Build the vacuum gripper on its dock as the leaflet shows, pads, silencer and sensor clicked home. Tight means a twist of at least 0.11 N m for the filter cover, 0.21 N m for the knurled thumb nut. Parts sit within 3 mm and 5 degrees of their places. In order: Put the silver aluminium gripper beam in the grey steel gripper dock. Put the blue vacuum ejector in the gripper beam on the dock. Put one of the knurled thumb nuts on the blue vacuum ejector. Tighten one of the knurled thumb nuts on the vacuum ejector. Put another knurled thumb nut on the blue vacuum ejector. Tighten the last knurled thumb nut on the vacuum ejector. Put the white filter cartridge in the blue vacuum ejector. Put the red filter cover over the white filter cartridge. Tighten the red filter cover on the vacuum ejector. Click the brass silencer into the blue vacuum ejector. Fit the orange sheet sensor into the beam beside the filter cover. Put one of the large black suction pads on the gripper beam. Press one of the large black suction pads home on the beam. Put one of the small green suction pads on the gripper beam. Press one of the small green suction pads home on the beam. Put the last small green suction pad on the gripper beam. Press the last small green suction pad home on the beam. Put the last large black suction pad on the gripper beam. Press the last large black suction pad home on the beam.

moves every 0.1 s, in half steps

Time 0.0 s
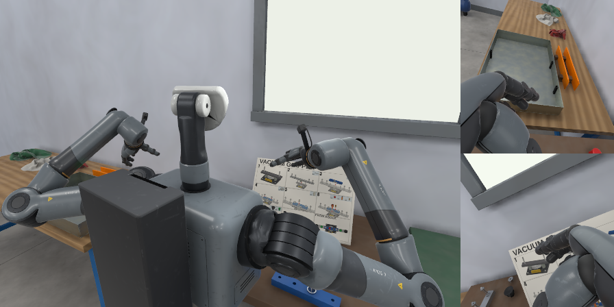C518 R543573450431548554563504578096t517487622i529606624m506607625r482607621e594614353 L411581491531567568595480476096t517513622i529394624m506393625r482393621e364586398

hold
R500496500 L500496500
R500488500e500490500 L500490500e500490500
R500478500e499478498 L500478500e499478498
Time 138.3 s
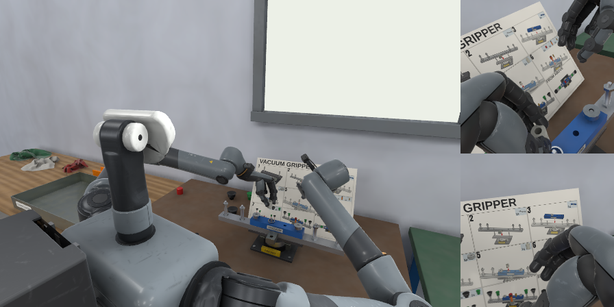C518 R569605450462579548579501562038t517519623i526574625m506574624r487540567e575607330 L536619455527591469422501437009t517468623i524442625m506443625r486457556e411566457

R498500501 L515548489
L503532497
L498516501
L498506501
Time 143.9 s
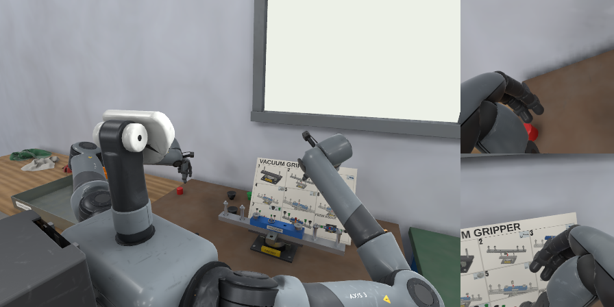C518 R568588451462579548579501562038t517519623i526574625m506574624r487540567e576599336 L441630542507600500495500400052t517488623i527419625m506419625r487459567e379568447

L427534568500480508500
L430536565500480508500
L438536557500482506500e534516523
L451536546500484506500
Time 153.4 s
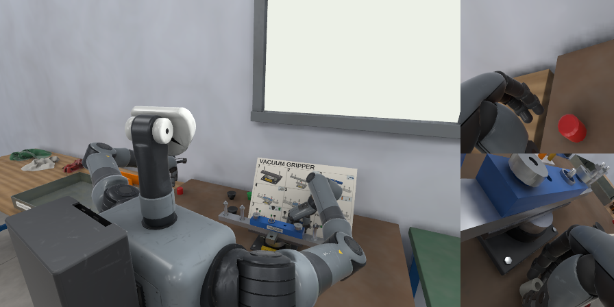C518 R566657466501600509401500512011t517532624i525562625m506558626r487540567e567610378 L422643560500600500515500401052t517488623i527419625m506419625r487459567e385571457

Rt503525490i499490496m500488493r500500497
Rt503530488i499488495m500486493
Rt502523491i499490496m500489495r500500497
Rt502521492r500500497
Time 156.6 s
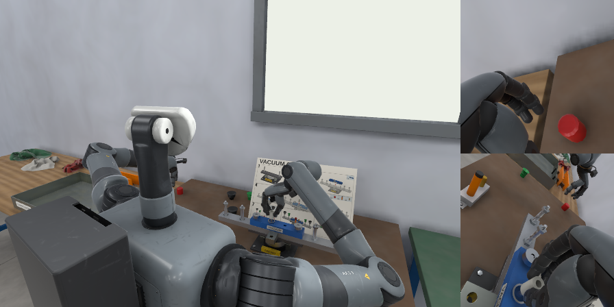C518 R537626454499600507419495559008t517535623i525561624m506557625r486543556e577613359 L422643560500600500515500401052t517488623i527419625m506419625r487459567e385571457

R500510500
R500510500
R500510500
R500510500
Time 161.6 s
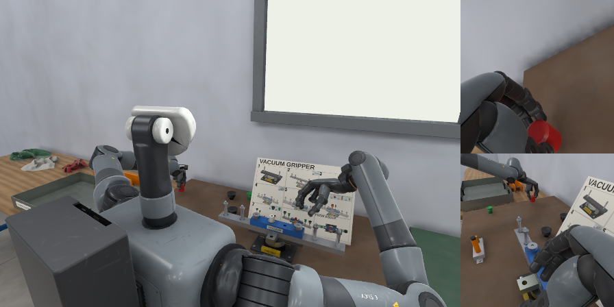C518 R559605426444579476460500592035t517521624i526573625m506573625r487540567e583608338 L432649560500600500486500401025t517475623i525433625m506433624r486458556e388575460

L560456438500514500500
L569456431498516501500
L572460428498516501500
L573462425499514498500
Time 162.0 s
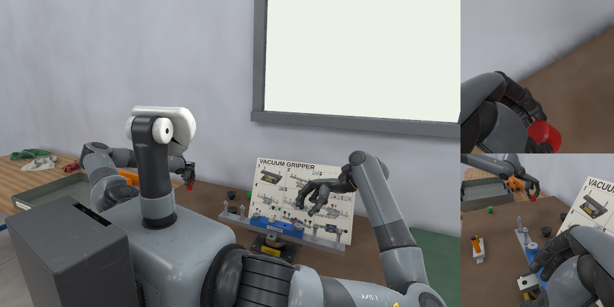C518 R559605426444579476460500592035t517521624i526573625m506573625r487540567e583608338 L445641547500600501476501403025t517475623i525433625m506433624r486458556e383570455

L573464425498514499500e489480485
Re503492495 L575464425498516501500
L577466424498516501500
L577468422498516499500
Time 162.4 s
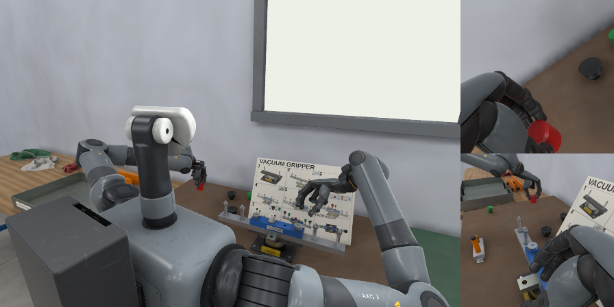C518 R559605426444579476460500592035t517521624i526573625m506573625r487540567e584607338 L463632528500600500464500407025t517475623i525433625m506433624r486458556e381567453

R500500500 L575470425499516498500
L573470425500516500500
L575470425498516501500
L577470424498514501500
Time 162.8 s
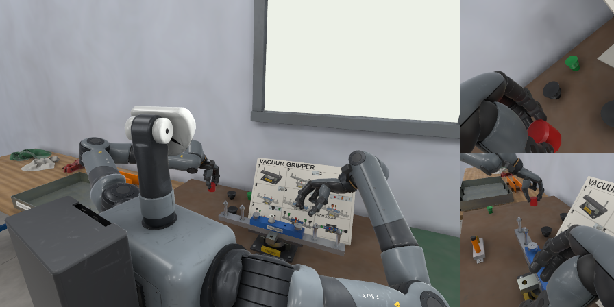C518 R559605426444579476460500592035t517521624i526573625m506573625r487540567e584607338 L477627514501600500455500411025t517475623i525433625m506433624r486458556e383566454

L577472424499514498500
L577472424499516498500e532486517
L575474423498516501500
L575474423500516500500
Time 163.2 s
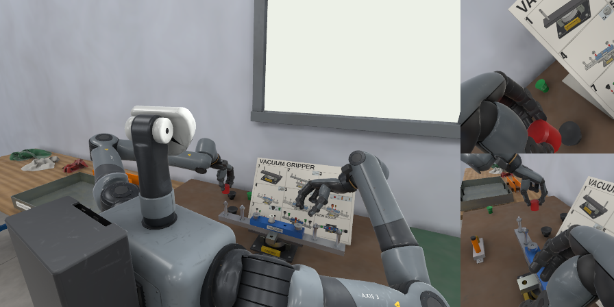C518 R559605426444579476460500592035t517521624i526573625m506573625r487540567e584607338 L493621497501600500445500416025t517475623i525433625m506433624r486458556e390564458

L577476422499516498500
L577478424500514500500
L577480422498514501500e563486523
L579480422499516498500e567486519
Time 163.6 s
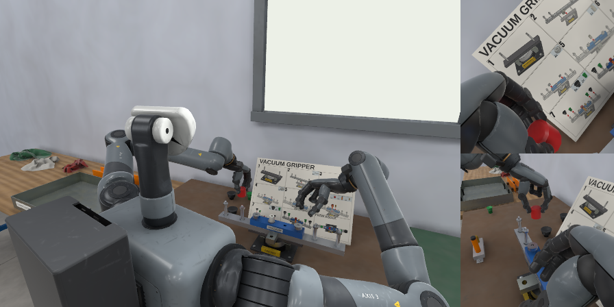C518 R559605426444579476460500592035t517521624i526573625m506573625r487540567e584607338 L512615478501600499435500424025t517475623i525433625m506433624r486458556e402562463

L577484422499516498500e570486516
L577488422500516500500e576488515
L577494422500516500500e581492511
L575502425499514498500e580496507
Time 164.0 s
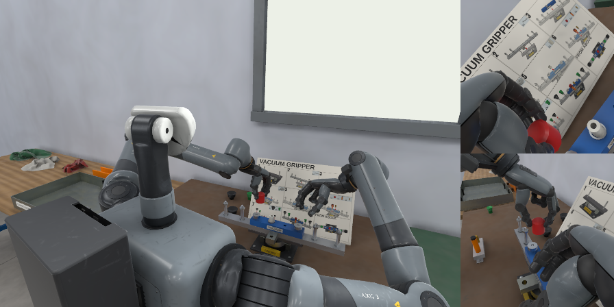C518 R559605426444579476460500592035t517521624i526573625m506573625r487540567e584607338 L529613461501600499426500432025t517475623i525433625m506433624r486458556e418559466

L561516440499512498500
L545528455500510500500
L522530477499508498500
L506524494499504498500
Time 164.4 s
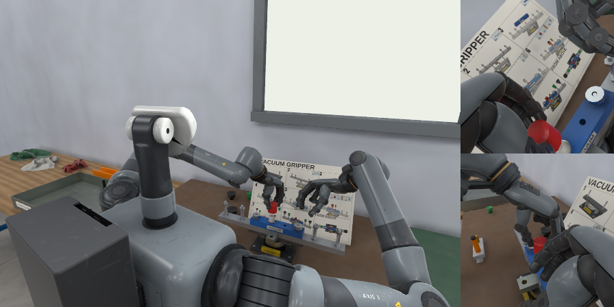C518 R559605426444579476460500592035t517521624i526573625m506573625r487540567e584607338 L537619453501600499422500437025t517475623i525433625m506433624r486458556e430561467

L498514501
hold
L500500500
hold
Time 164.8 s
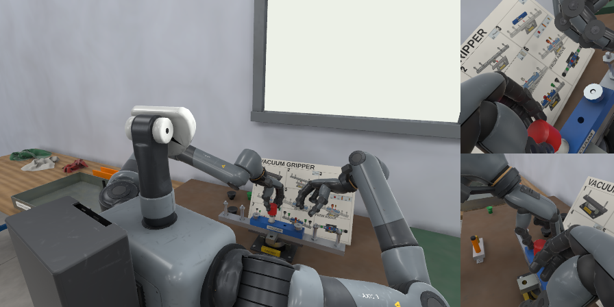C518 R559605426444579476460500592035t517521624i526573625m506573625r487540567e584607338 L537620453501600499422500438025t517475623i525433625m506433624r486458556e430562467

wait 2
L498502501
L496506499
L496510499
L498510501499500498500t503468488i498520493
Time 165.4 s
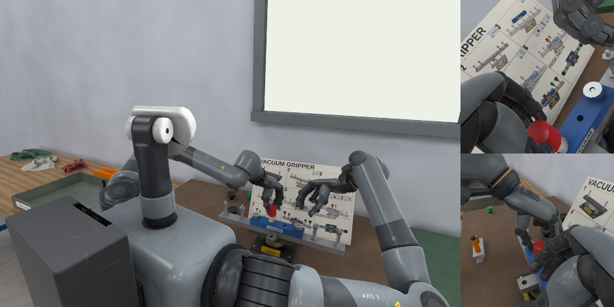C518 R559605426444579476460500592035t517521624i526573625m506573625r487540567e584607338 L536621453502600499422501437025t517475623i525433625m506433624r486458556e429562468

L498510501
L500510500
L499510498
L499512498
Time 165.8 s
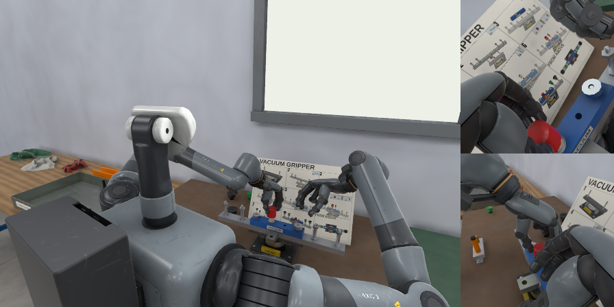C518 R559605426444579476460500592035t517521624i526573625m506573625r487540567e584607338 L536623453502600499422501437025t516475623i525433625m506433624r486458556e429564468

L499512498
L500512500
L500510500
L500510500
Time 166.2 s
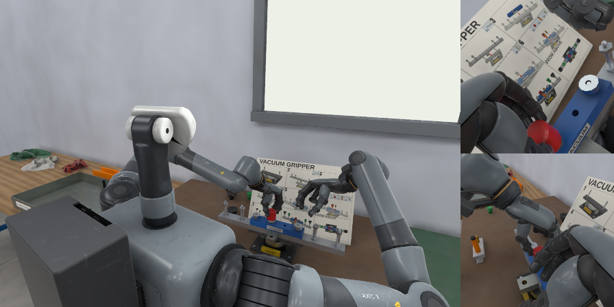C518 R559605426444579476460500592035t517521624i526573625m506573625r487540567e584607338 L536626453502600499422501438025t516475623i525433625m506433624r486458556e430565468

L500510500
L500510500
L500510500
L500512500
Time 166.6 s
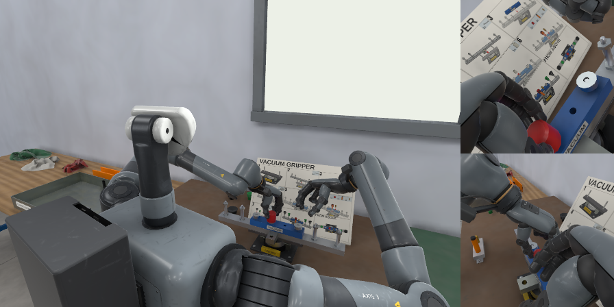C518 R559605426444579476460500592035t517521624i526573625m506573625r487540567e584607338 L537628453502600499422501437025t516475623i525433625m506433625r486458556e430566469

hold
L500500500
L498500501
hold
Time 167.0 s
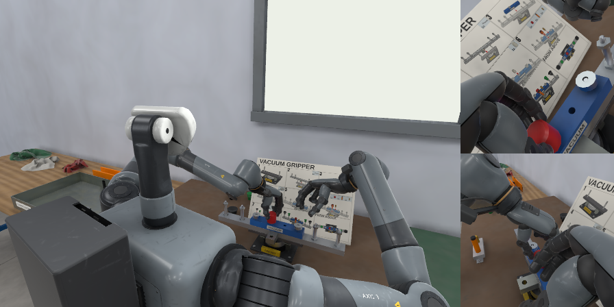C518 R559605426444579476460500592035t517521624i526573625m506573625r487540567e584607338 L537629453502600499422501437025t516475623i525433625m506433624r486458556e430567469

Lt505468488
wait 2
L498500501500506500500
L498500501501542502500
L498500501502580501500
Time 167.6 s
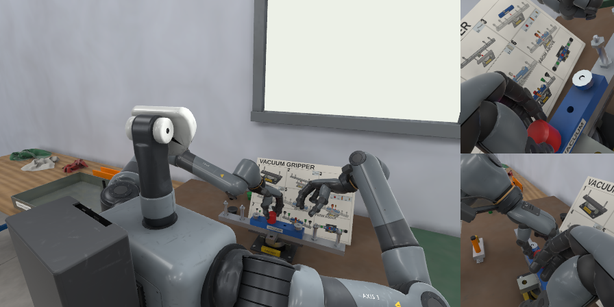C518 R559605426444579476460500592035t517521624i526573625m506573625r487540567e584607338 L537629453502600499415501448025t516475623i525433625m506433624r486458556e428567469

L496500501502590499500e463490497
L498500501502584499500
L498500501502568499500t503480495i499512497m500511497e497488497
L498500501501536498500t500496500i500502500m500502500
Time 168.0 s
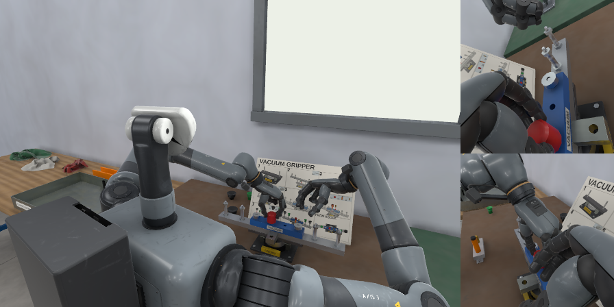C518 R559605426444579476460500592035t517521624i526573625m506573625r487540567e584607338 L536629453502600499400502506025t517475623i525433625m506433625r486458556e423565468

Lt500501500i500499500m500499500
Lt500501500i500499500m500498500
Lt500501499i500498499m500498499
Lt500502499m500498499
